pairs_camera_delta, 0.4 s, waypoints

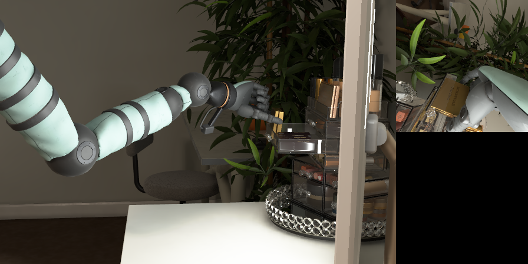R 187 -40 1258, 94 34 3, 6 -27 96, 59, tips 15 -4 124, 25 97 126, 5 44 74, -11 40 66, -27 38 59. Camera 1144, 0 -99 -17

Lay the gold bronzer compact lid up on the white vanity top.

position x=+1 y=+1 z=+0 grip=-9 thumb thumb_x=+0 thumb_y=+8 thumb_z=+0 index index_x=-1 index_y=-7 index_z=+0 middle middle_x=+0 middle_y=+0 middle_z=+0 ring ring_x=+0 ring_y=+0 ring_z=+0 little little_x=+0 little_y=+0 little_z=+0
